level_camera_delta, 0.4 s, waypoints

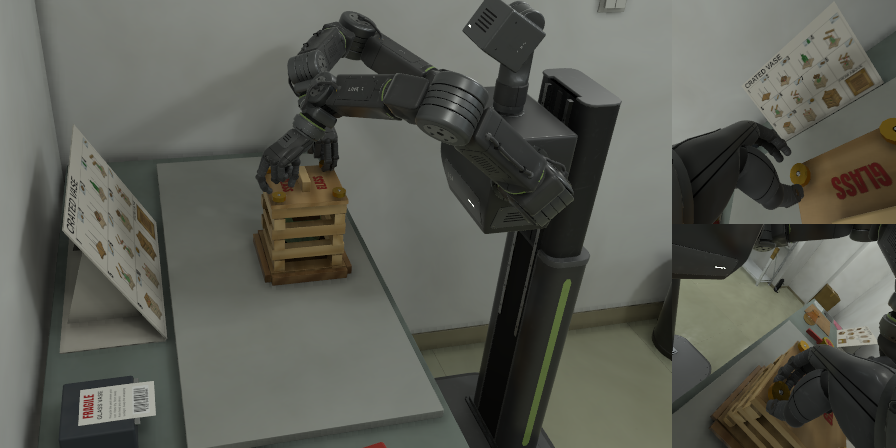R 14 736 1424, 0 100 0, 34 0 -94, 18, tips 15 24 104, 21 54 105, 4 55 105, -9 36 47, -18 35 42. L -74 710 1275, 0 100 0, 88 0 47, 36, tips 12 -15 104, 20 -64 105, 5 -64 105, -8 -34 55, -18 -33 50. Base. Camera 1788, 3 53 85, 100 -5 0

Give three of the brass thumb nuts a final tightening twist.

R500500500500495500485t505525490i496486495m500487494r500499500l500500500 L501500500500500500501t499500500i500500500m500500500r500500500l500500500 B500500500
